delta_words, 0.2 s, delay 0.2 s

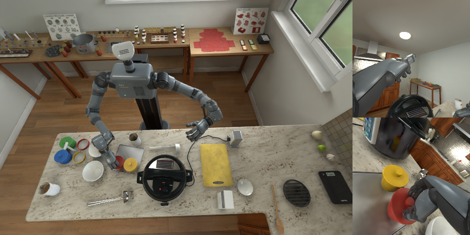R -468 1181 327, 0 100 0, 52 0 -85, 42, tips 17 18 124, 26 75 124, 6 76 124, -15 76 121. L 44 831 392, -87 41 -27, 8 66 74, 0, tips 67 -95 80, 27 -81 105, 6 -85 111, -16 -79 106. Base. Camera 1272, -1 86 51, 100 1 0

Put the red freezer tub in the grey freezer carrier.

R right 0 tipaway 0 close 8t500505500i500496500m500495500r500495500 L right 0i500500499m500500499r500501500 B500500500
